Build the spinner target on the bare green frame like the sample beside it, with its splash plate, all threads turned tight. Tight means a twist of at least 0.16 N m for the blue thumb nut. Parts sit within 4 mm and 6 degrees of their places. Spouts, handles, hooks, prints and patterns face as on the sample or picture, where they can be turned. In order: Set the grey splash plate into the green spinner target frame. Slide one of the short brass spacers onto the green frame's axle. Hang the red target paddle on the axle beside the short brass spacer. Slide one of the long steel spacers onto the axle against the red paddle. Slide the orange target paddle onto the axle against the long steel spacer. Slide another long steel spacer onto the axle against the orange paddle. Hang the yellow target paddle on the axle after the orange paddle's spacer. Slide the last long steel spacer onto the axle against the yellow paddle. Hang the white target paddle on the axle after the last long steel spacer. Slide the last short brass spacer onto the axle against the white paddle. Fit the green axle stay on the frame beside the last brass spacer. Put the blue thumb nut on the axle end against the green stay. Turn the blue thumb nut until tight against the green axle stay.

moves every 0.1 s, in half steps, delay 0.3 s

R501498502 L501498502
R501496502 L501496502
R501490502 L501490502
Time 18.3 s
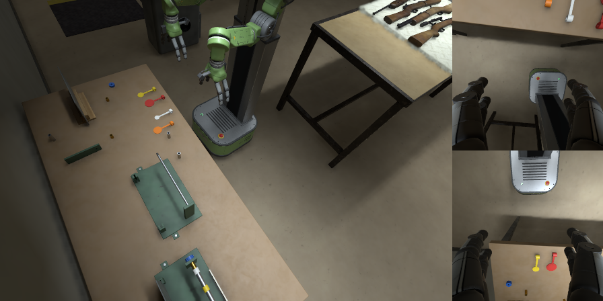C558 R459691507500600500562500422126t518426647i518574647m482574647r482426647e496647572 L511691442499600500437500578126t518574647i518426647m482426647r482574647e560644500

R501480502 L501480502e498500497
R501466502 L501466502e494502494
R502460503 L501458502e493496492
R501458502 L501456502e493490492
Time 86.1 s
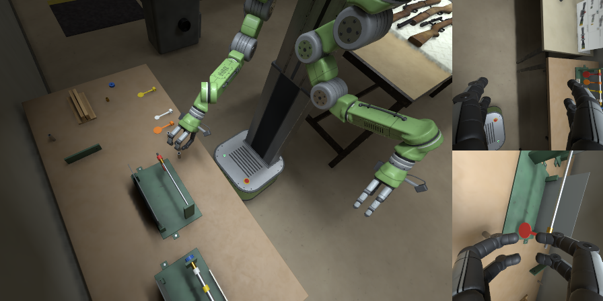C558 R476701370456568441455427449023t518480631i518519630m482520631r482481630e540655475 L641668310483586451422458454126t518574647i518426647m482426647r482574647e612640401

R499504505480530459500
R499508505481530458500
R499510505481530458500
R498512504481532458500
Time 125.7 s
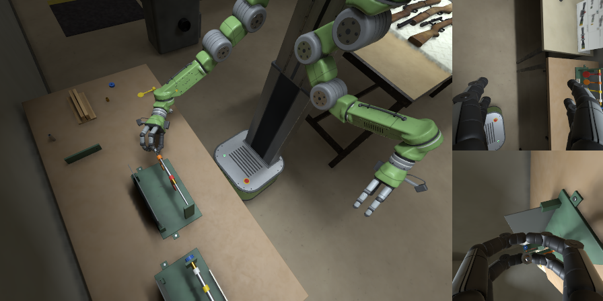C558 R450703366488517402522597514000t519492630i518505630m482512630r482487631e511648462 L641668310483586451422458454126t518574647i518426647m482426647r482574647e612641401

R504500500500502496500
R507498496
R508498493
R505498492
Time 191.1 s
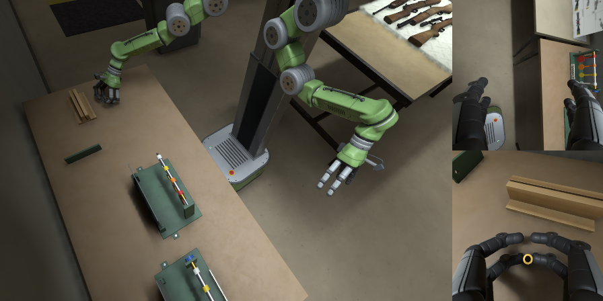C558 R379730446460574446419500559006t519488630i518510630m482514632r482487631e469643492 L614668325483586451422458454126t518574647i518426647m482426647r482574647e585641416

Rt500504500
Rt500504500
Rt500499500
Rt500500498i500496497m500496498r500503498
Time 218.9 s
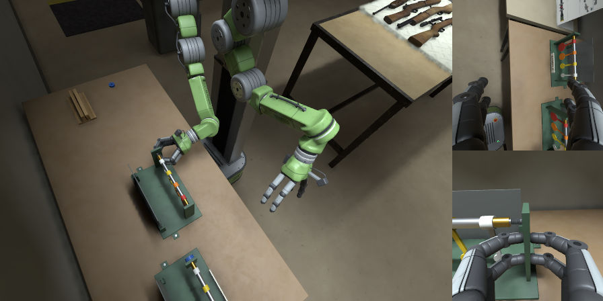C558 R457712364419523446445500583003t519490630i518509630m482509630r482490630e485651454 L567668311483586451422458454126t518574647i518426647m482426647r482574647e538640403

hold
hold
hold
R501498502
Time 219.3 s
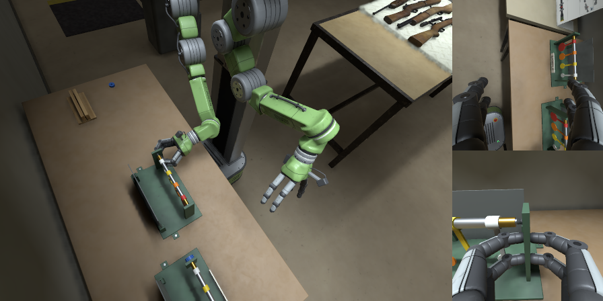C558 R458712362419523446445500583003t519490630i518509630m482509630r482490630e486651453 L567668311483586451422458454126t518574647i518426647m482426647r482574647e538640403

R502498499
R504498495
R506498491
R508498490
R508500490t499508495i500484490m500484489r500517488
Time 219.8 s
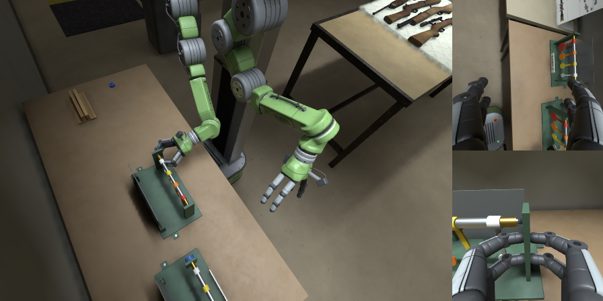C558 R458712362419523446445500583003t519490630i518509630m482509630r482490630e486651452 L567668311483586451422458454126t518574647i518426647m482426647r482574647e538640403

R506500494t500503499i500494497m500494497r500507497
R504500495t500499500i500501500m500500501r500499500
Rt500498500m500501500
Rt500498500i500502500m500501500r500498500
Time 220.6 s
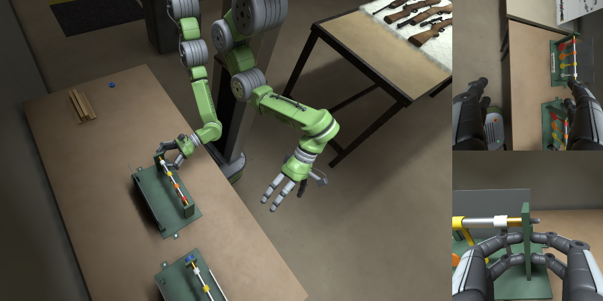C558 R460712359419523446445500583008t519488630i518512631m482512631r482488631e488649448 L567668311483586451422458454126t518574647i518426647m482426647r482574647e538640403

Rm500504500
hold
Rt499499501
R502498503
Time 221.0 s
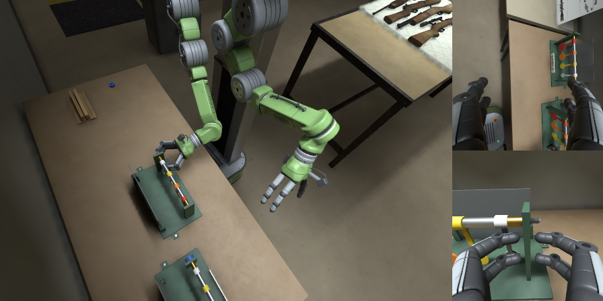C558 R460713359419523446445500583022t519481630i518519631m482519630r482481631e488649448 L567668311483586451422458454126t518574647i518426647m482426647r482574647e538640403

R506496506
R512494509
R518494515
R524492521
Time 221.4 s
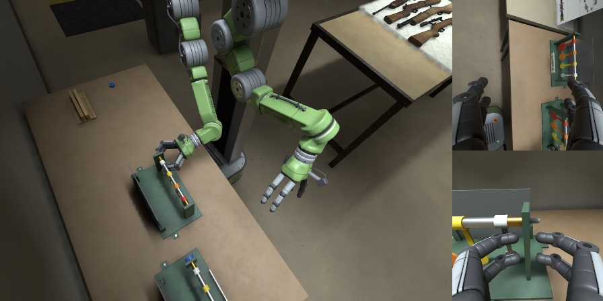C558 R460712360419523446445500583024t518480631i518520631m482520631r482480631e488649448 L567668311483586451422458454126t518574647i518426647m482426647r482574647e538640403

R527492521
R524492516
R516494511
R507496508
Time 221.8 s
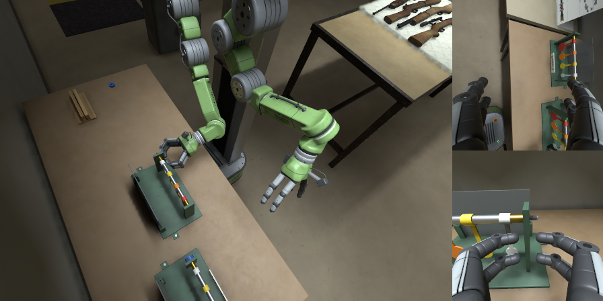C558 R464711362419523446445500583024t518480631i518520631m482520631r482480631e489650451 L567668311483586451422458454126t518574647i518426647m482426647r482574647e538640403

R502498503
hold
hold
hold
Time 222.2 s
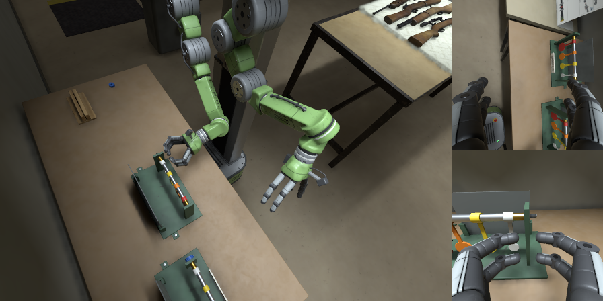C558 R467710364419523446445500583024t518480631i518520631m482520631r482480631e490650452 L567668311483586451422458454126t518574647i518426647m482426647r482574647e538640403

hold
B497498500
B488491500
B476482500
B464473499
B456466499
B452463499
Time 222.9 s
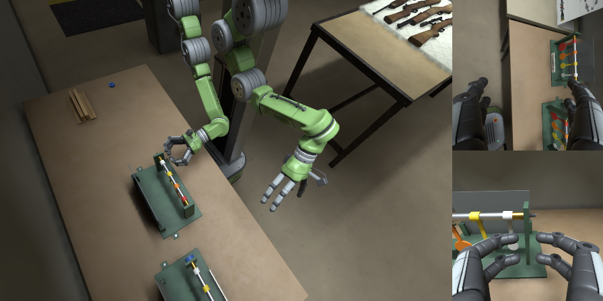C558 R468711366419523447445499583024t518480631i518520631m482520631r482480631e491650458 L568669313483586452421459454126t518574647i518426647m482426647r482574647e539640408

B453464499
B459470499
B468477500
B481486500
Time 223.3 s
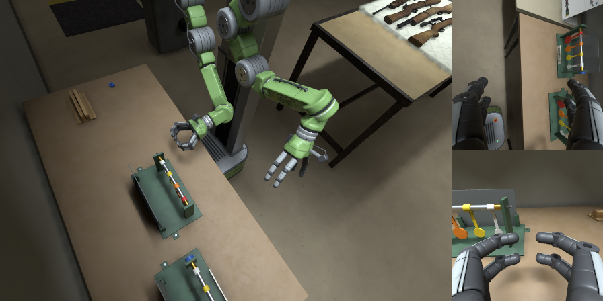C558 R474710390419522446445500584024t518480631i518520631m482520631r482480631e497650481 L573667338483585451422458454126t518574647i518426647m482426647r482574647e544640431

hold
hold
hold
hold
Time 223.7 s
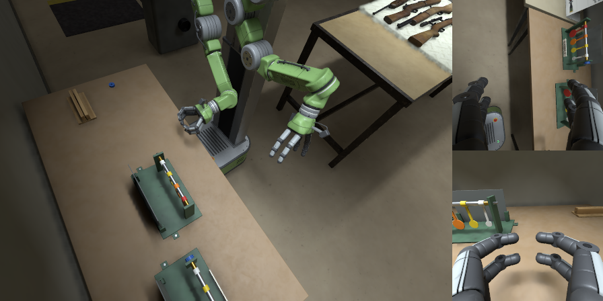C558 R477710405418522446445500584024t518480631i518520631m482520631r482480631e500650491 L577667352482585451422458455126t518574647i518426647m482426647r482574647e548640441

hold
hold
hold
hold
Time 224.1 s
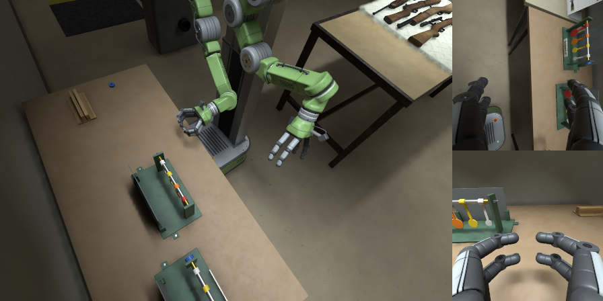C558 R477711402418523447445499584024t518480631i518520631m482520631r482480631e500650491 L576668349483586452421459454126t518574647i518426647m482426647r482574647e548640441

hold
hold
R499494505497502495500m500499500
R498488515496502489500
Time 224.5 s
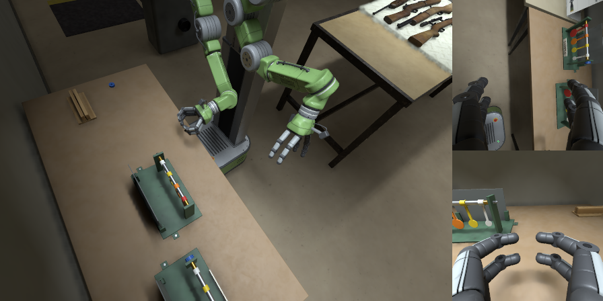C558 R477710403418522447445500584024t518480631i518520631m482520631r482480631e500650491 L577667351483586451421458454126t518574647i518426647m482426647r482574647e548640441

R491484531491506477500
R479484543487510466500
R461486552482514459500
R446490558480516456500
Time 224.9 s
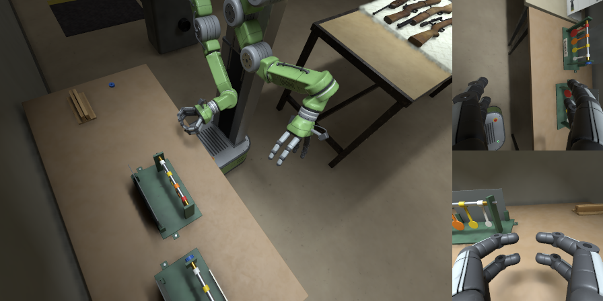C558 R477710404419525447446503584024t518480631i518520631m482520631r482480631e498650494 L577668350483586452421458454126t518574647i518426647m482426647r482574647e548640441

R434494561481520453500
R426496563481522453500
R419498563483526452500
R415500565484528454500
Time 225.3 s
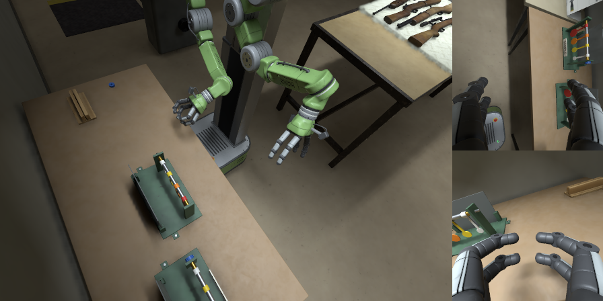C558 R468707415425543450460529587024t518480631i518520631m482519631r482480631e486652514 L577668350483586451421458454126t518574647i518426647m482426647r482574647e548640441

R414500563485530455500
R413502564486532457500
R410504564488534456500
R408506565490534457500
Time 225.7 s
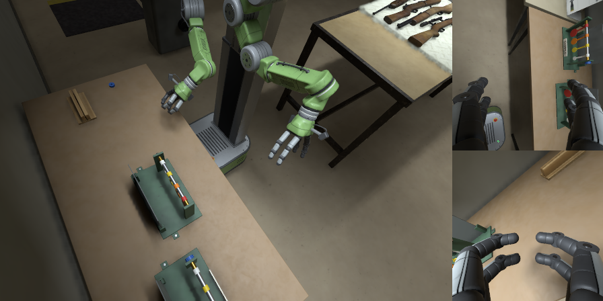C558 R452708428434562457489549587024t518480631i518520631m482519631r482480631e481649530 L577668350483586451421458454126t518574647i518426647m482426647r482574647e548640441

R407508563492536460500
R406508561493538462500
R406508561495540461500
R406512561496542463500
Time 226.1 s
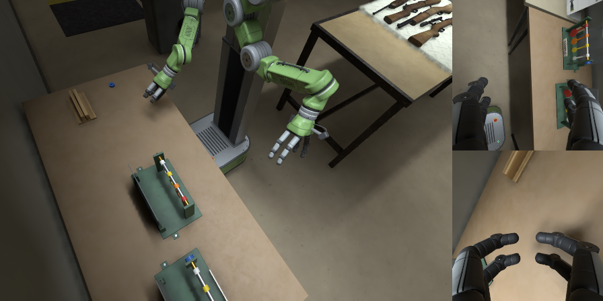C558 R434709441447578465526554580024t518480631i518520631m482519631r482480631e485646537 L577668350483586451421458454126t518574647i518426647m482426647r482574647e548640441

R406512561499544463500
R405514560502544464500
R405514560503546466500
R409518558506546468500
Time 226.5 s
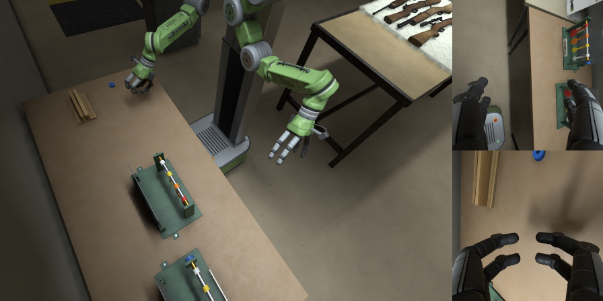C558 R416712454462589475560545566024t518480631i518520631m482519631r482480631e484645529 L577668350483586451421458454126t518574647i518426647m482426647r482574647e548640441

R412518555509546469500
R417520552510546470500
R425524545510544473500
R438524537510540478500
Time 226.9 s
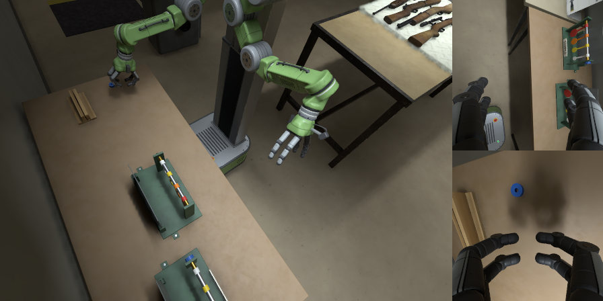C558 R399715464477596485584528546024t518480631i518520631m482519631r482480631e475644520 L577668350483586451421458454126t518574647i518426647m482426647r482574647e548640441

R457520529509532483500
R472516519507522489500
R487510510506514494500
R496506505
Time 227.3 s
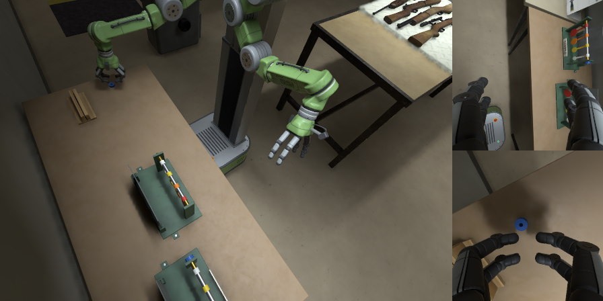C558 R383721475495600497599505516024t518480631i518520631m482519631r482480631e452640511 L576668350483586451421458454126t518574647i518426647m482426647r482574647e548640441

R501502502502502499500
R501500502
hold
hold
